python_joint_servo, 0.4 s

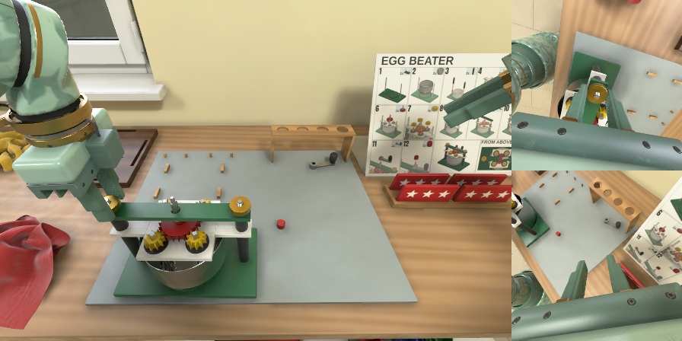R joints 137 70 -108 96 -80 85 120, 540 -319 1092, 30 53 -79, 87 -50 0, 32. L joints 104 51 -71 123 154 -136 -141, 417 210 1016, 1 0 -100, 100 6 1, 29. Torso joints 239. Base. Head 0 42. Camera 193 0 1280, 74 0 -67, 0 -100 0
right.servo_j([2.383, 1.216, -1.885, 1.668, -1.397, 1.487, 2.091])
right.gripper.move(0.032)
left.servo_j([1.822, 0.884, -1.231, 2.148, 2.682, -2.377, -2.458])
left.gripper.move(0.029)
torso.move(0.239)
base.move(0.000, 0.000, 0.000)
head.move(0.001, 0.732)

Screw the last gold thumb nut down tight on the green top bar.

right.servo_j([2.381, 1.214, -1.886, 1.665, -1.396, 1.486, 2.089])
left.servo_j([1.763, 0.860, -1.160, 2.139, 2.733, -2.471, -2.749])
left.gripper.move(0.018)
